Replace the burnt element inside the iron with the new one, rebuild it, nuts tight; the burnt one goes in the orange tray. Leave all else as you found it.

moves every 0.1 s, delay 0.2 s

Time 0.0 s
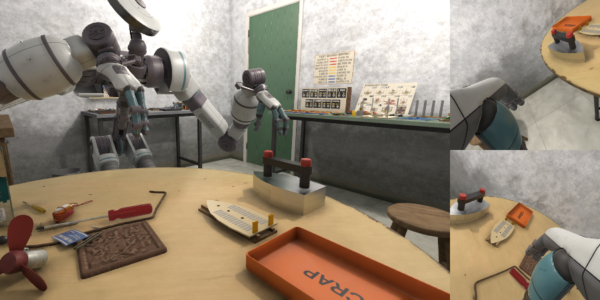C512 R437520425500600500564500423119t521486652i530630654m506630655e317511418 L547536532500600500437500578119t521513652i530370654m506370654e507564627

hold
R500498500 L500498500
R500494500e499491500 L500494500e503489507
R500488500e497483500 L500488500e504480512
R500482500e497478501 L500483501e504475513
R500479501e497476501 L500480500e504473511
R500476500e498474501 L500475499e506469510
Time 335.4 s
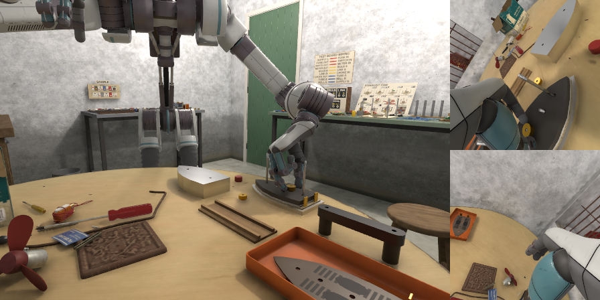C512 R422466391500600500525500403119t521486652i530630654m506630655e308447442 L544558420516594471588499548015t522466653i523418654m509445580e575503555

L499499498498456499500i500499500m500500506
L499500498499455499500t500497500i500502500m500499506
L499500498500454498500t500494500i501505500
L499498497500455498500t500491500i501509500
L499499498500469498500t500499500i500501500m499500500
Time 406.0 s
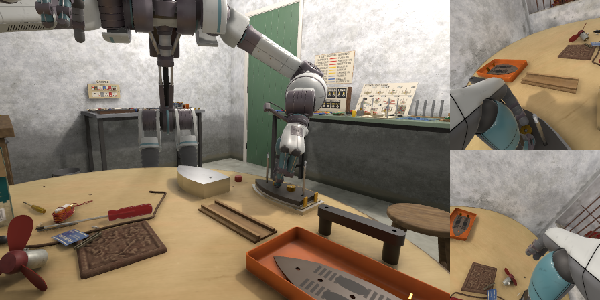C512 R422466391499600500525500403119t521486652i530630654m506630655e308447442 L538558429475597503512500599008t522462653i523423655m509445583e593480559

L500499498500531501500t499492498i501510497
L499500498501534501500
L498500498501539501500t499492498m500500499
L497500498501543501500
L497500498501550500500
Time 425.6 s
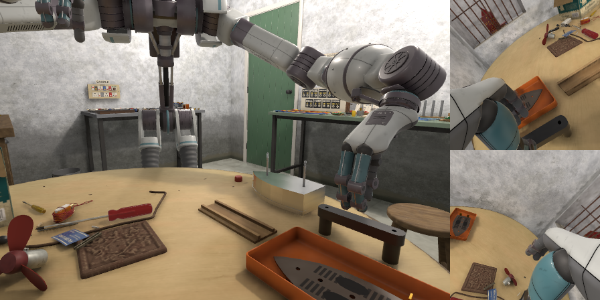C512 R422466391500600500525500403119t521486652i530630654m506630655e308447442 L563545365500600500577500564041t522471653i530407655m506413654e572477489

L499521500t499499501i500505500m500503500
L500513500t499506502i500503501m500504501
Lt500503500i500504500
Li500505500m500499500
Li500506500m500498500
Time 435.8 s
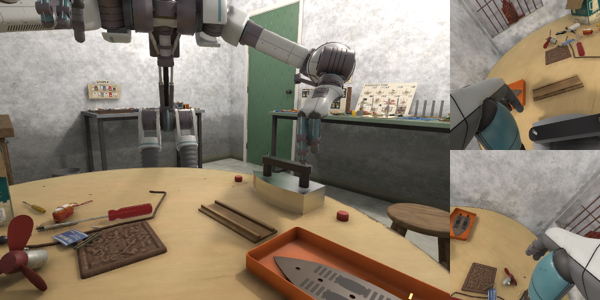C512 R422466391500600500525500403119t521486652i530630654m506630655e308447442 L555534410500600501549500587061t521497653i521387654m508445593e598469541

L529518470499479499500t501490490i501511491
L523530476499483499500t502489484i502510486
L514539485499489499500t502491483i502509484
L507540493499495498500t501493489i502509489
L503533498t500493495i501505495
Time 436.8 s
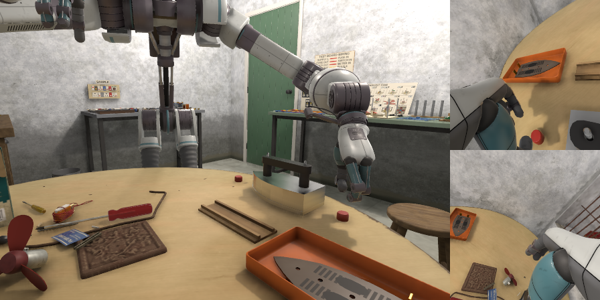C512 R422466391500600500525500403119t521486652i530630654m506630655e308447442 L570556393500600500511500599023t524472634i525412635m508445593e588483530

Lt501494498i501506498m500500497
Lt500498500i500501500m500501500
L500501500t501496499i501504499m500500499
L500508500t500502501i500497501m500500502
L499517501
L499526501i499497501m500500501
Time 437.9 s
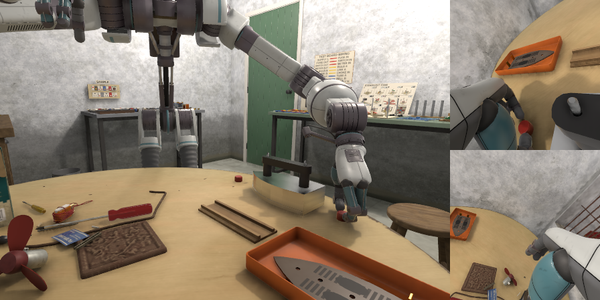C512 R422466391500600500525500403119t521486652i530630654m506630655e308447442 L570570393500600500511500599015t524467633i526418635m508446593e585487529

Lt500503499i500500499m500500499
Lt501501498i501503498m500500496
Lt501499497i501505497
Lm500500496
L499498500t500494498i500506499m500500496
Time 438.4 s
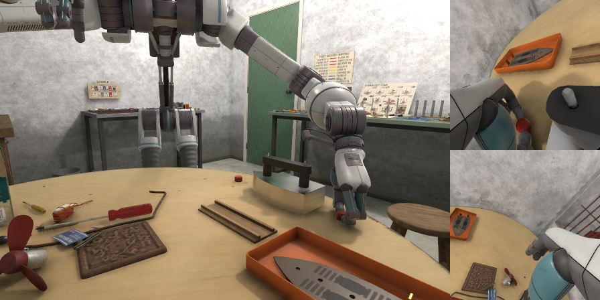C512 R422466391500600500525500403119t521486652i530630654m506630655e308447442 L570571393500600500510500600011t524465633i527422634m508446591e584488529

L499490500m500500496
L500479499m500500496
L501465499i501506498m500500496
L501455500m500500496
L499449501500498500500
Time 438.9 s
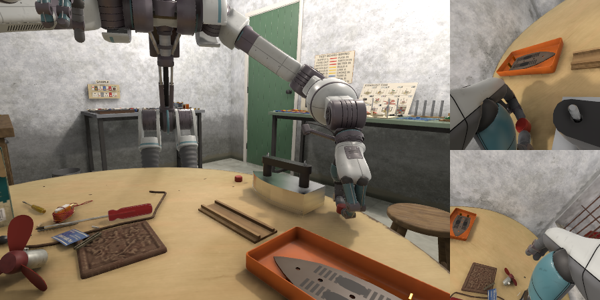C512 R422466391500600500525500403119t521486652i530630654m506630655e308447442 L570565393500600500510500599009t524464632i526423635m508446585e586487530

L497450505500494501500m500500497
L492457512501485501500
L488467520501475500500m500499498
L484483525500469500500e500506516
L483496527500467500500e494513512
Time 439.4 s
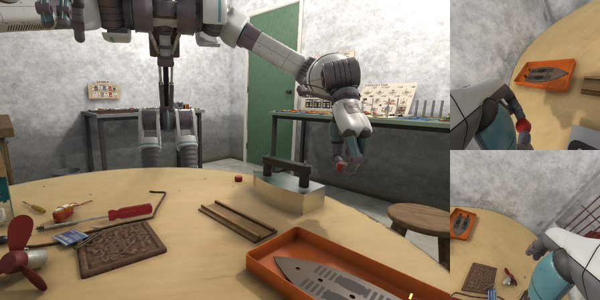C512 R422466391500600500525500403119t521486652i530630654m506630655e308447442 L568540397500600500494500600009t524464633i526423635m508445580e592479534

L483502527501466500500e488520507
L483502526501466499500e484524501
L483503526501467499500e482526497
L484504524501469499500e481525494
L488502518501476499500
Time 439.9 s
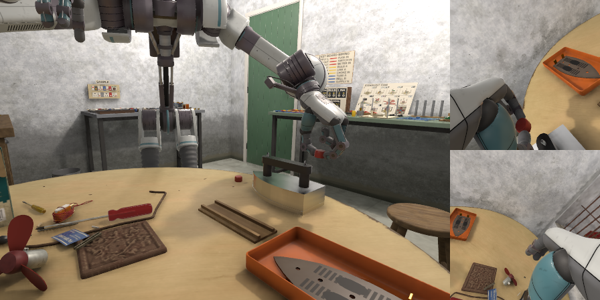C512 R422466391500600500525500403119t521486652i530630654m506630655e308447442 L559537412499600499437500577010t524464633i526423635m508445579e588486541

L491502513501484499500
L496503507502492499500
L498502502
L500501500501500500500
hold
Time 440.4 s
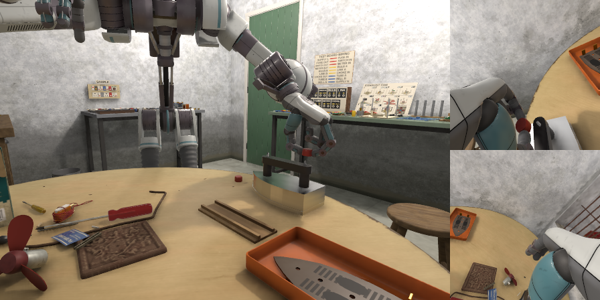C512 R422466391500600500525500403119t521486652i530630654m506630655e308447442 L555538419500600500415500553010t524464633i526423635m508445579e581495539

hold
hold
L496500493
L493500487
L492502487
L494504490
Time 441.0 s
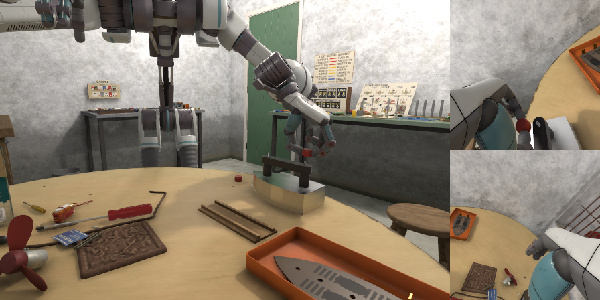C512 R422466391500600500525500403119t521486652i530630654m506630655e308447442 L554538418500600500415500553010t524464633i526423635m508445579e580496538

L496502494
hold
hold
Lt502495499
L500501500
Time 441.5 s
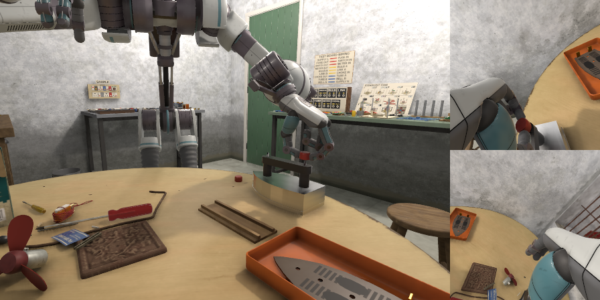C512 R422466391500600500525500403119t521486652i530630654m506630655e308447442 L551539414500600500415500553010t524464633i526423635m508445579e577498533

L500503500
L500505501500499500500
L501506501
L501506500
L500500500
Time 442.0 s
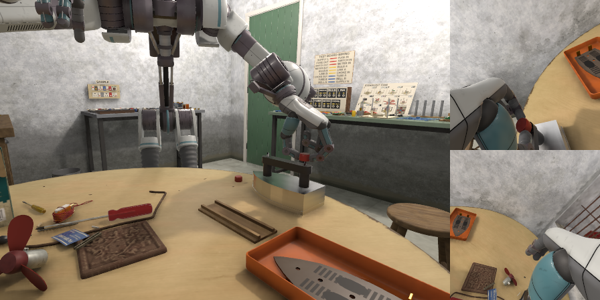C512 R422466391500600500525500403119t521486652i530630654m506630655e308447442 L551540414500600500415500553010t525464633i526423635m508445579e577499533

hold
hold
hold
hold
L500500500
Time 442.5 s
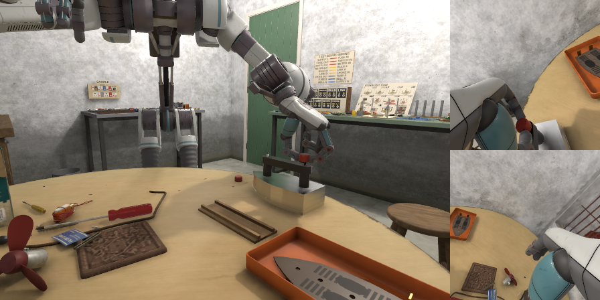C512 R422466391500600500525500403119t521486652i530630654m506630655e308447442 L551541414500600500415500553010t525464633i526424635m508445579e577499533

hold
hold
L500501500
L500502500
hold
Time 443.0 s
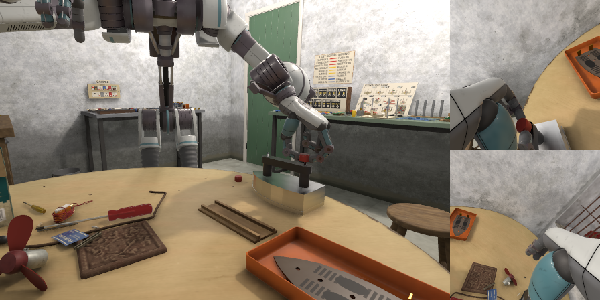C512 R422466391500600500525500403119t521486652i530630654m506630655e308447442 L551540414500600500415500553010t525464633i526424635m508445579e577499533

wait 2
L500500500
L500499499
L500500499
L499499501
hold
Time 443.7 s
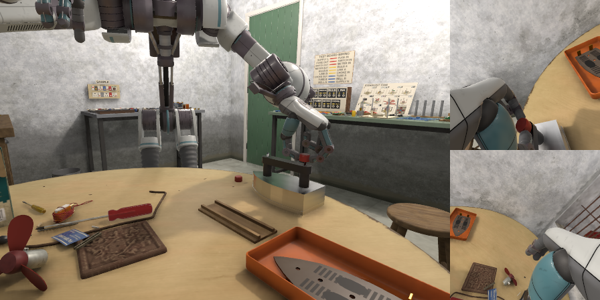C512 R422466391500600500525500403119t521486652i530630654m506630655e308447442 L551540414500600500415500553010t525464633i526423635m508445579e577499533

hold
L500501500
L500502500
L500502500
L500502500
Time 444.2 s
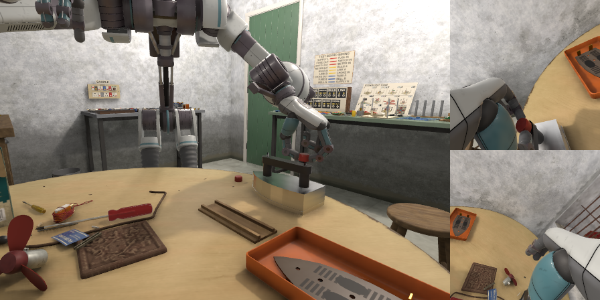C512 R422466391500600500525500403119t521486652i530630654m506630655e308447442 L551540414500600500415500553010t525464633i526423635m508445579e577499533

hold
L501502500
L501501501
L502500501
hold
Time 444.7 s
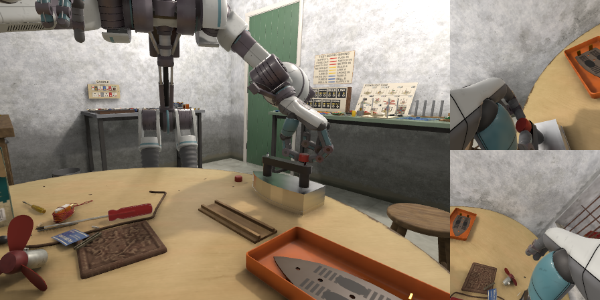C512 R422466391500600500525500403119t521486652i530630654m506630655e308447442 L551541414500600500415500553010t525464633i526424635m508445579e577499534

L501499499
L501499498t499495499
hold
L500501500
L499502500
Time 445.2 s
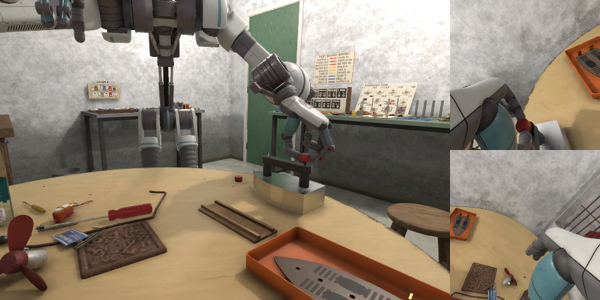C512 R422466391500600500525500403119t521486652i530630654m506630655e308447442 L552540414500600500415500553010t525464633i526423635m508445579e577499534

L500502500
L500502500
L499502500
L499502500
hold
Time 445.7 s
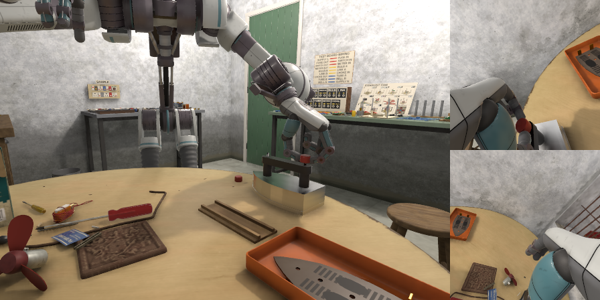C512 R422466391500600500525500403119t521486652i530630654m506630655e308447442 L552541414500600500415500553010t524464633i526423635m508445579e577499534

L500502500
L500502500
L500502500
L499502500
L500502500
